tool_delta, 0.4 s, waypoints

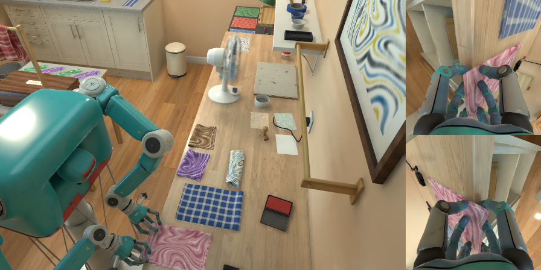R -228 1096 482, 71 70 -5, -38 45 81, 29, tips 0 -21 123, 20 0 123, 0 21 123, -21 0 123. L -203 1097 605, 67 70 -23, 68 -46 58, 30, tips 0 22 123, 20 0 122, 0 -21 122, -19 0 122. Base. Camera 2011, 0 69 73, 100 1 0

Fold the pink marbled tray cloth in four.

R500500499500500500496t500502500i500500500m500498500r501500500 L500499500500500500493t500497499i496500499m500505499r504500499 B500500500
